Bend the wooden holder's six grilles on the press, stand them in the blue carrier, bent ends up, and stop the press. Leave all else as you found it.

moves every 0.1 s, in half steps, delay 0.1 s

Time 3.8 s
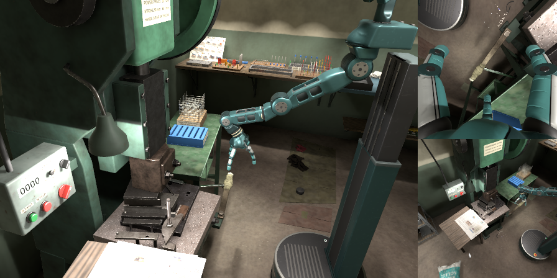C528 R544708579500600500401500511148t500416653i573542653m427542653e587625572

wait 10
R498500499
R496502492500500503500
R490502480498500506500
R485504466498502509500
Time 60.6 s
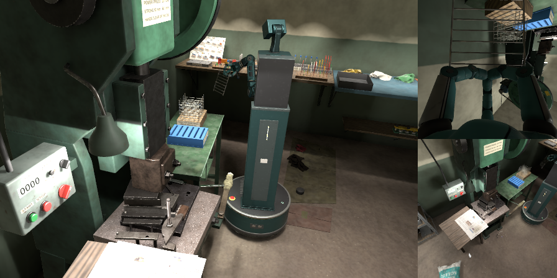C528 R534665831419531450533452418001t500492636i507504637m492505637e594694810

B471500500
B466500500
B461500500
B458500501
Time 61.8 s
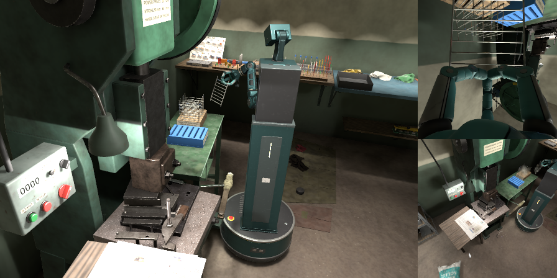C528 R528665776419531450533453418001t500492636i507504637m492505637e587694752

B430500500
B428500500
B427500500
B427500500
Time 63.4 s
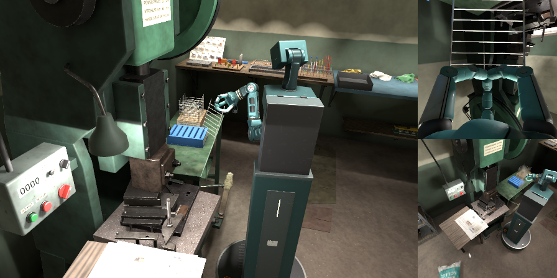C528 R514665648419531450533453418001t500492636i507504637m492505637e574694628

B445500500
B449500500
B453500500
B457500500
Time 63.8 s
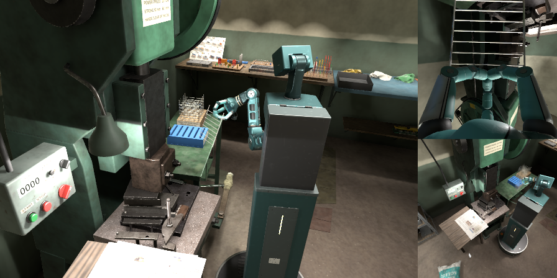C528 R512665624419531450533453418000t500492636i507504636m492505636e572694604

B461500500
B465500500
B469500500
B474500500
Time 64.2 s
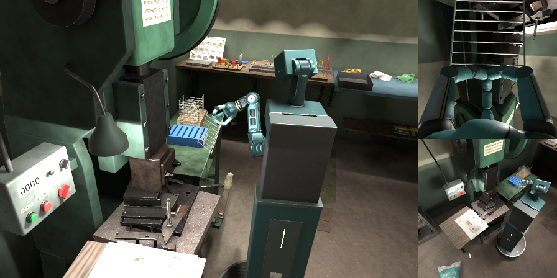C528 R510665607419531450533453418000t500492636i507504636m492505636e570694586

B480500500
B485500500
B490500500
B494500500
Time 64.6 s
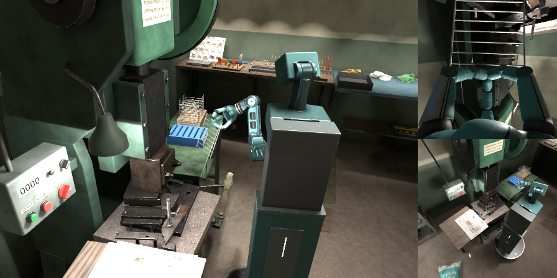C528 R509665597419531450533453418000t500492636i507504636m492505636e569694577

hold
hold
hold
hold
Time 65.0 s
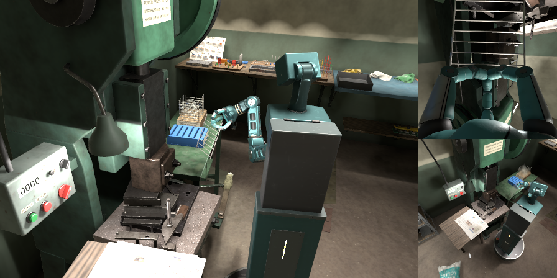C528 R509665596419531450533453418000t500492636i507504636m492505636e569694575

R497500500
R485508506500502500500
R465520516500504500500
R434540531500508500500
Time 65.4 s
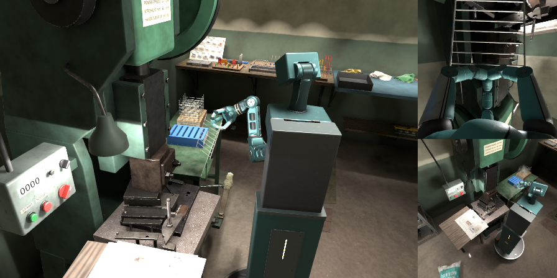C528 R508666597419531450532453418000t500492636i507504636m492505636e568694575

R409556542501512498500
R395566544502514497500
R389572545502516494500
R392576541502520494500
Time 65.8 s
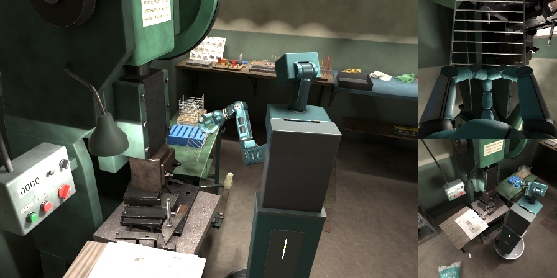C528 R490677605416532456526453416000t500492636i507504636m492505636e559696571

R400576537504520495500
R430572530505516494500
R465562524504512491500
R507548520505508486500
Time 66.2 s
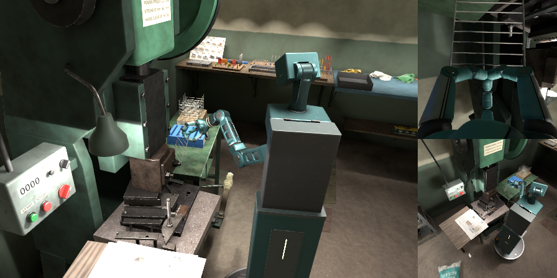C528 R469693613413537466514453413000t500492636i507504636m492505636e550696567

R540534520508504483500
R557526520511502476500t500505496i493496494m508495494
R560528520511502468500t500504497i494497495m507496495
R556530519512500464500
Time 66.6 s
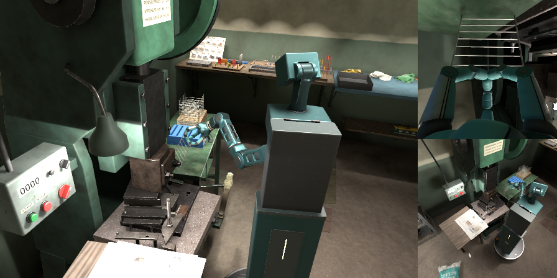C528 R476702618418550472505457410000t500492636i507504636m492505636e551697567

R553536519513500462500
R548540519514500461500i493496495
R545544516513500460500i495497495
R540550513513500460500t500503498i496498497m505497497
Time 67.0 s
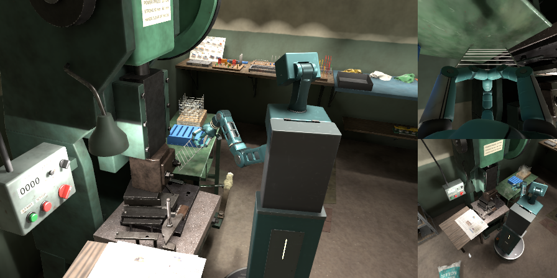C528 R488710622435573478494466406000t500492636i507504636m492505636e551696568

R534556511514500458500
R528560509514500458500
R522560507516500459500
R518562506516500459500t500503497i495497496m506497496
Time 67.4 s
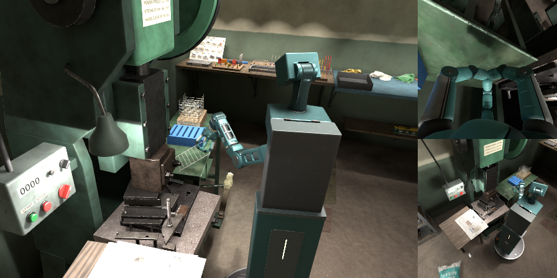C528 R497723625460591486485479403000t500492637i507504637m492505636e548696566

R512558504514500461500t500504497i494497495m507496496
R506546502511500468500m507496495
R502534501508500479500t500505496i493496494m508495494
R500522500t500504497i494497495m507496495
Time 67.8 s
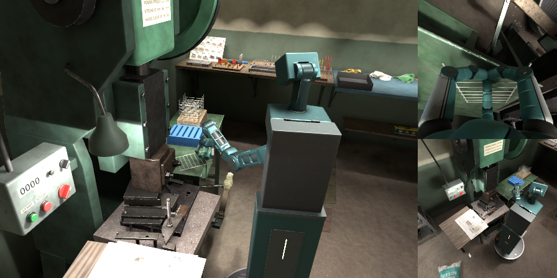C528 R500735626487599495481493402000t500492636i507504637m491505637e542697561

R500512500
R500504500500500500500
hold
R500502500
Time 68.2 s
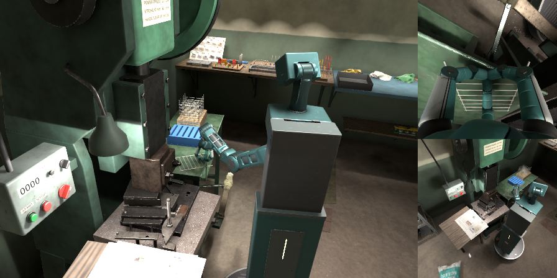C528 R500738626491600497481496402000t500492636i507504637m491505636e541697560

hold
Rt500505496i493496494m509495494
Ri492495493
Rt500506495m510494493
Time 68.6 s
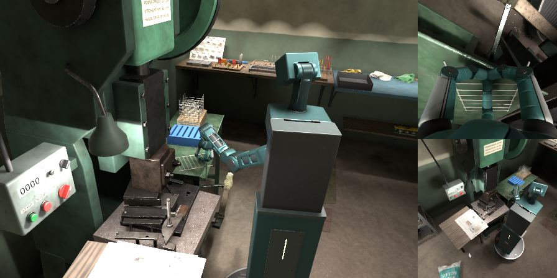C528 R500738626491600497481496402000t500492636i507504636m491505636e541697560

Rt500504496i493496494m508495494
Rt500499498i499500497m503499497
Rt500493500i505503500m497502500
R500500500t500492501i507504501m495503501
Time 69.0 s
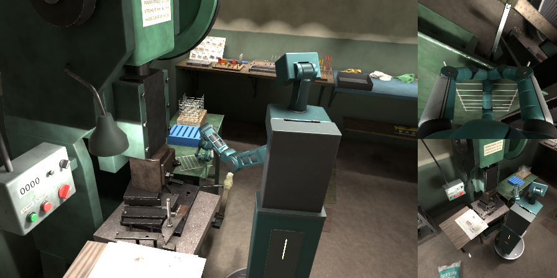C528 R500738626491600497481496402000t500492636i507504636m491505636e541697560

Rt500493501i507504501m494503501
Rm497502501
Rt500499500i503502500
Ri501501500
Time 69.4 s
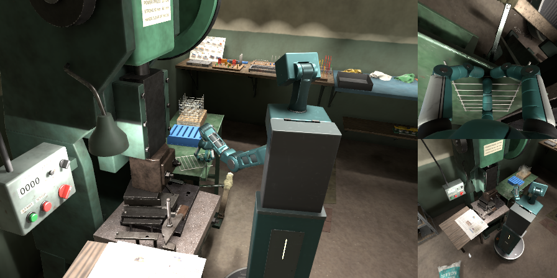C528 R501738626491600497481496402015t500484636i514508636m486508636e541697560

R500498500
R500496500i499500500
R496488499
R490478497
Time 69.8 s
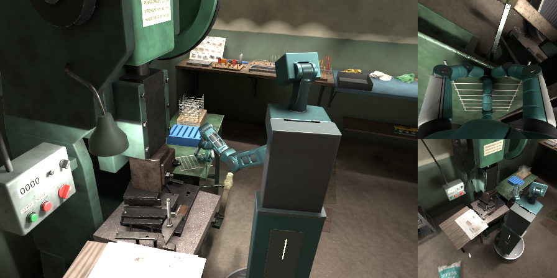C528 R501738626491600497481496402016t500484637i515508636m486508637e541697560

R470478490501500496500
R446488482502500494500
R436498479502500494500
R439506482502500494500
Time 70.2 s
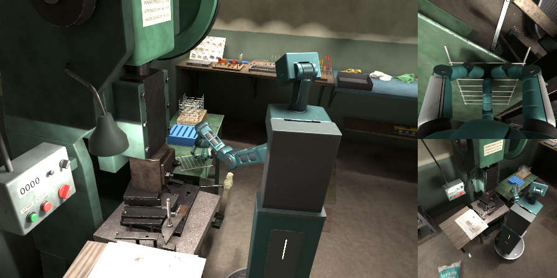C528 R494734624494600498481497402016t500484637i514508636m486508637e536693560

R457512488502500494500
R480518493
R496518499
R500514500
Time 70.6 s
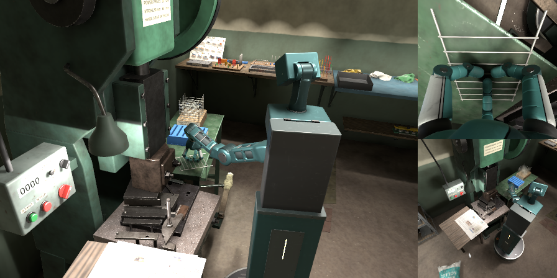C528 R485737622498600499481499402016t500484637i514508636m486508637e530687559

R500508500
hold
hold
hold
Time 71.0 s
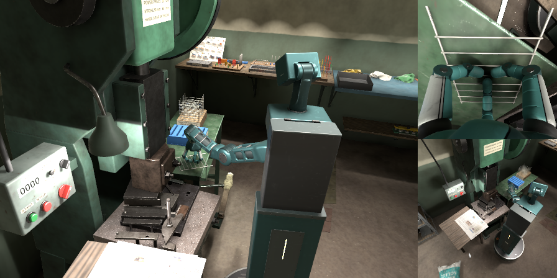C528 R484738622497600499481499402015t500484637i514508636m487508636e530687559

hold
hold
hold
Rm498501501
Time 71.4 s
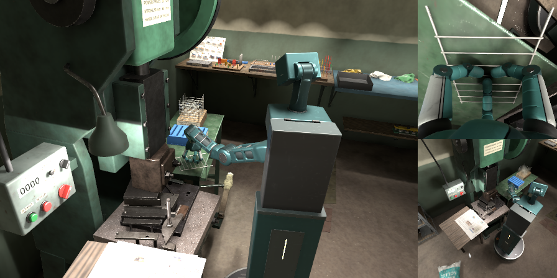C528 R484738622497600499481499402015t500484637i514508636m487508636e530687559

hold
Rm498501502
hold
hold
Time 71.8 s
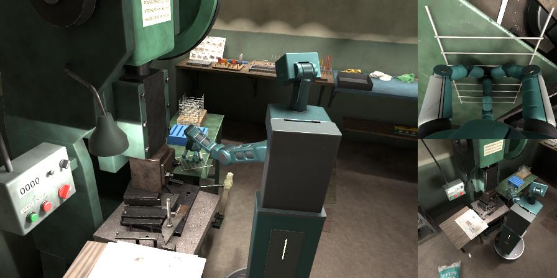C528 R484738622497600499481499402015t500484637i514508636m487508636e530687559

hold
hold
hold
Rm498501502
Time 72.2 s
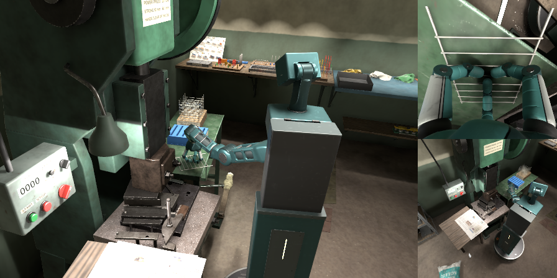C528 R484738622497600499481499402015t500484637i514508636m487508636e530687559

hold
Rm498501503
hold
hold
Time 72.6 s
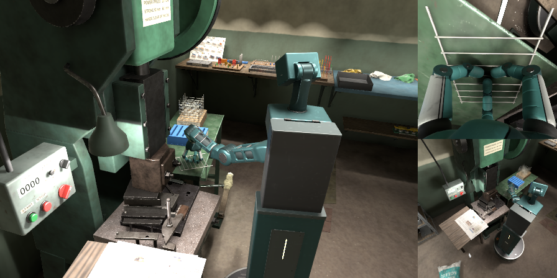C528 R484738622497600499481499402015t500484637i514508636m487508636e530687559

hold
Rm497502502
hold
hold
